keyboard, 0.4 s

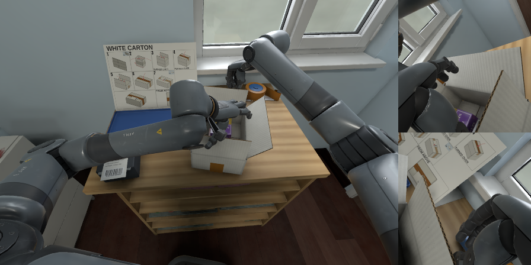R 143 383 594, -2 100 1, -52 -2 86, 14, tips 17 32 123, 25 61 125, 6 62 124, -14 62 121. L 89 385 351, 12 99 10, -74 16 -65, 96, tips 17 37 106, 32 -130 106, 6 -131 108, -20 -130 104. Base. Camera 560, 0 74 67, 100 0 0

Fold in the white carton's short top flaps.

R> a5 f4 s38 L> a11 f3 w51 i2 q15 l1
